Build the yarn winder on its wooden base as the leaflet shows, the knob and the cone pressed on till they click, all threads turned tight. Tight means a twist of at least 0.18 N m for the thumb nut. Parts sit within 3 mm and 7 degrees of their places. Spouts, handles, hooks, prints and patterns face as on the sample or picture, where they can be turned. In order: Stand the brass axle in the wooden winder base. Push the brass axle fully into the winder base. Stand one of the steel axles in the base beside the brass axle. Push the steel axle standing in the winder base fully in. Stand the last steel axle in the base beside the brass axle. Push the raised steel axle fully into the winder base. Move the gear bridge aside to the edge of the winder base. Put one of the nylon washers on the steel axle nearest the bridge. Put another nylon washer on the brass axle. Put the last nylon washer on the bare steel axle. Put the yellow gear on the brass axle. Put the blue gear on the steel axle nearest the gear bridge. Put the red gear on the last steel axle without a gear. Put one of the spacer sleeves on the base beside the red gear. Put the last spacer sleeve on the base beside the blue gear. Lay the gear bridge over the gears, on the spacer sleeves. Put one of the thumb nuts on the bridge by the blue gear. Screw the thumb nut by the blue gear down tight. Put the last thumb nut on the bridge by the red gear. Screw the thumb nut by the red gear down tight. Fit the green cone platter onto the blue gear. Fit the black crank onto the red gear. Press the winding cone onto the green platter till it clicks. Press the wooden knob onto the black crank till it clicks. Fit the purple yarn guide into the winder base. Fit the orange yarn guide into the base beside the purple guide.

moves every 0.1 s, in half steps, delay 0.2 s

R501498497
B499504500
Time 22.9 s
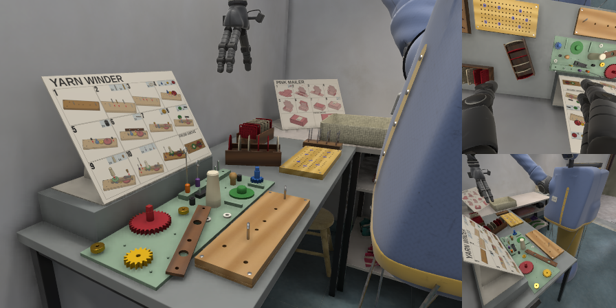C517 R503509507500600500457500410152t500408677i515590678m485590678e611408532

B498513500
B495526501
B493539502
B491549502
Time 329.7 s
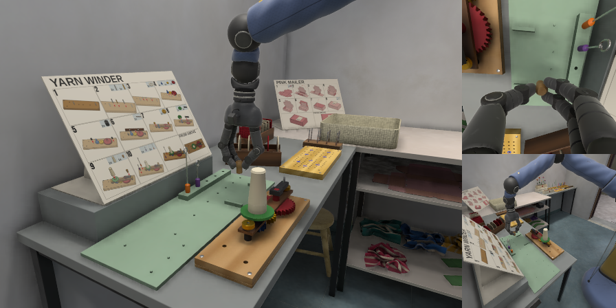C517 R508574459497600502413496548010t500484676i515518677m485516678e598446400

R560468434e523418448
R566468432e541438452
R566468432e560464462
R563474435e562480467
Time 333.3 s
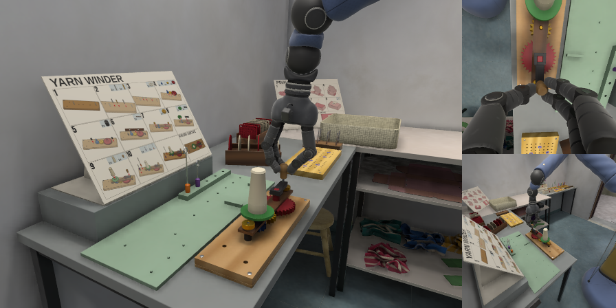C517 R535568432492600503413492548009t500485675i515519678m485516678e628429381

R501506497
R501506497i500479491m500480491
R501508497
R501508497
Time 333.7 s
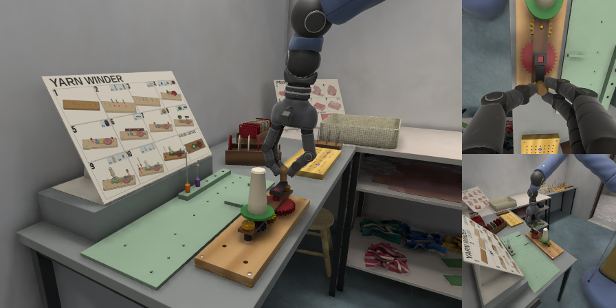C517 R535570432492600503413492548009t500485675i515519678m485516678e628430382

R501508497
R500510496
R500514496
R500518496
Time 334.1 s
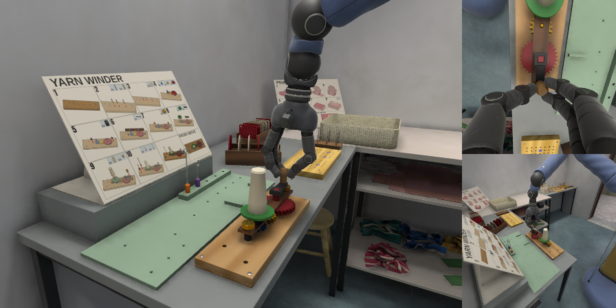C517 R535571432492600503413491548009t500485675i515518678m485516678e628431383

R500520496
R499522496
hold
hold
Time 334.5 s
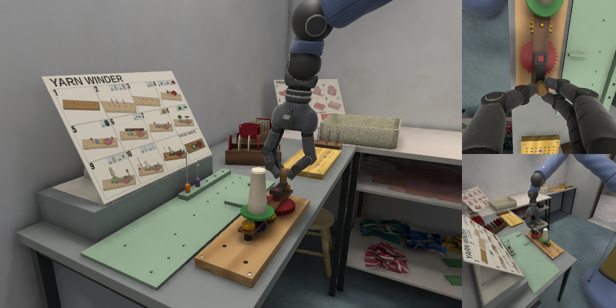C517 R535571432492600503413491548009t500486675i515518677m485516677e628431383

R502508493
R503498490
R503498490
R501498491
hold
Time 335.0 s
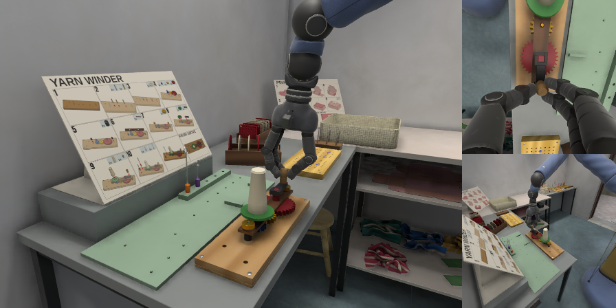C517 R535571432492600503413491548009t500486675i515518677m485516677e628431383

hold
hold
R500498496t500522490i500481493m500482493
R500496496t500515494i500487496m500488496
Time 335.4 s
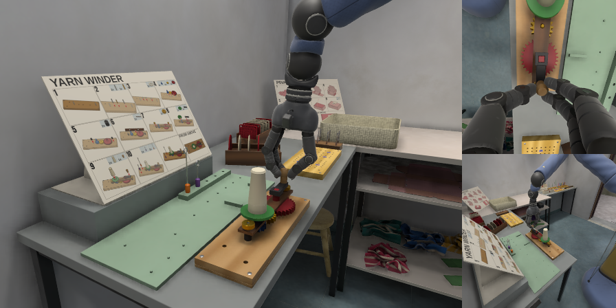C517 R535571431492600503413491549009t500485675i515519677m485516677e628431383

Rt500505498i500495499m500496499
R500496496t500499500i500501500m500501500
Rt500498500i500502500m500502500
Rt500497499i500503499m500503499
Rt500496499i500503499m500504499
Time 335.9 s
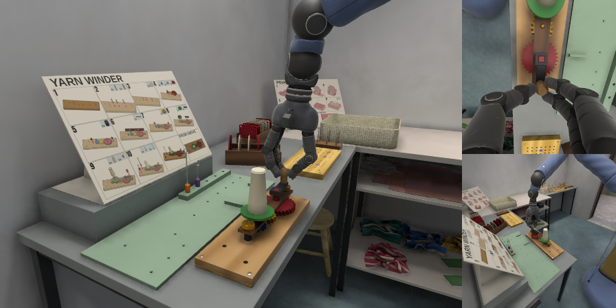C517 R535571431492600503413491549012t500484676i515520678m485517678e628431382

Rt500493500i500505500m500506500
Ri500503501m500506501
R499494498t500496502i500500501m500503501
R500484500t500498501
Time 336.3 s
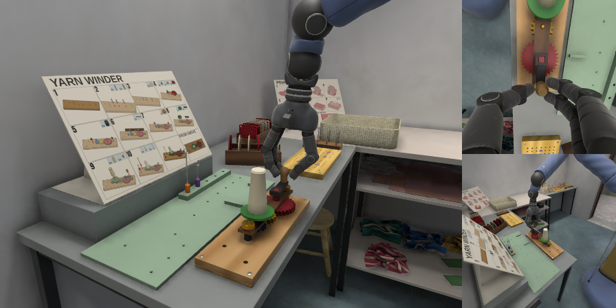C517 R535571431492600503413492548021t500479675i515524677m485521677e628431382

R502472499500498500500e495486493
R499460498500490500500
R496454500498480501500
R492460501498470501500
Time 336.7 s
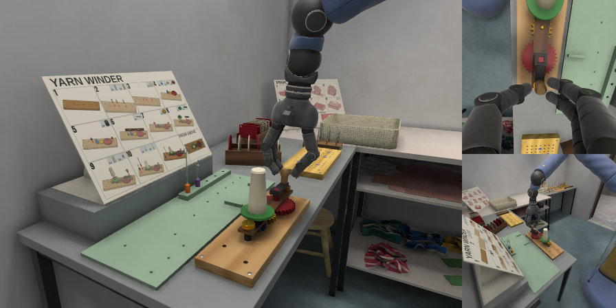C517 R535568431492600503413492548027t500475676i515524678m485524678e628429381

R489470504498464501500
R484478504498462501500
R483480507498462501500e465484503
R483484505497460499500e458484503
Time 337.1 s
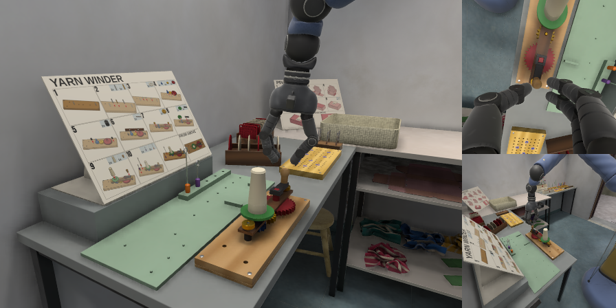C517 R533561432492600500405492530027t500475676i515524678m485524678e626424379

R483486505499460498500e460490507
R483488505500460500500e462492506
R485490506498460501500e459490505
R483492505498462501500e457492506
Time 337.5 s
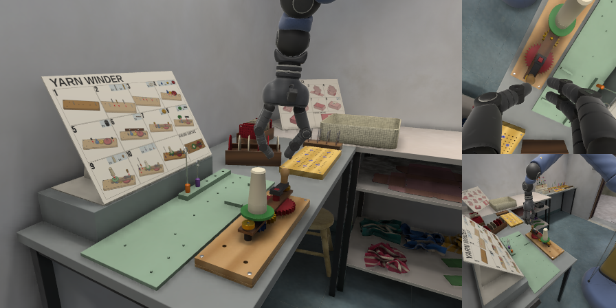C517 R529558433493600496400493501027t500475676i515524678m485524678e618420379

R483492505498462501500e454492507
R484492504500462500500
R485494506500460500500
R484496504499460498500
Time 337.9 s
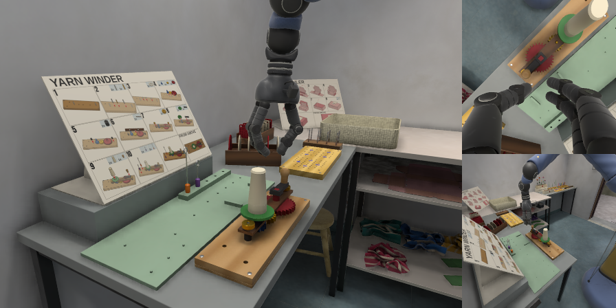C517 R525557435495600493404493472027t500475676i515524678m485524678e609416378

R484494504499460498500
R484494504500462500500
R486496503500462500500
R486496503499460498500e462508513
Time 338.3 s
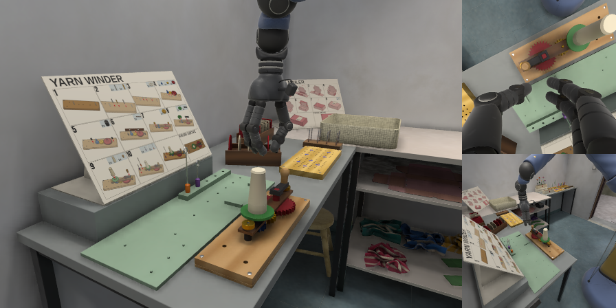C517 R522556436499600491416494445027t500475676i515524678m485524678e599413378

R484496504499460498500e465512516
R484496504500462500500e466512513
R486496503500462500500e472514515
R486494501499460498500e468512512
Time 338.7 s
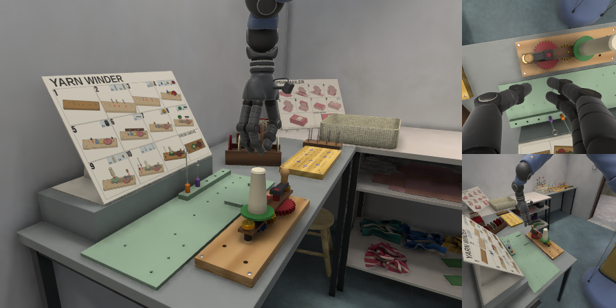C517 R518556438502599490436494424027t500475676i515524678m485524678e592412379

R486496503499460498500e466512513
R484498502501460497500e471514513
R486498503501462497500e469510510
R486496503502462499500e475514512
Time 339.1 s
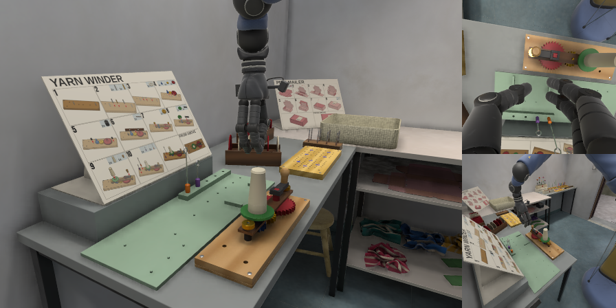C517 R515556439506599490460494408027t500475676i515524678m485524678e586413380

R486494503502460499500e477514513
R486496501501460497500e483520517
R487496501501460497500e477516513
R487498501500460500500e478512509
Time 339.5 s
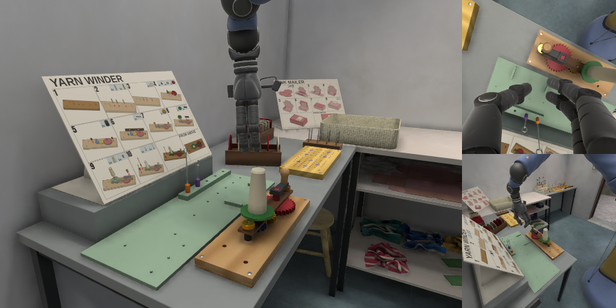C517 R512556440510599493488495401027t500475676i515524678m485524678e582414381

R486496503502462499500e483514511
R486496503502462499500e479512508
R486496503502460499500e483514511
R487496501502460499500e488516513
